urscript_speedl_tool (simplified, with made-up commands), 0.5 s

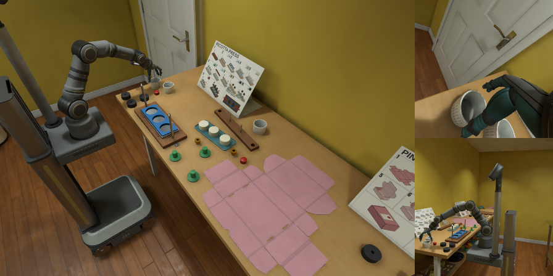R -339 830 1382, 0 100 0, 53 0 85, 81, tips 13 -10 104, 20 85 106, 5 88 105. Base. Camera 1780, 0 71 71, 100 0 0

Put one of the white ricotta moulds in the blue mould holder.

speedl(in_tool([0.000, 0.000, 0.050, 0.00, 0.00, 0.00]), a=5)
rq_move(0)
set_thumb([0.000, 0.000, 0.000])
set_index([0.000, 0.000, 0.000])
set_middle([0.000, 0.000, 0.000])
set_base([0.000, 0.000, 0.000])
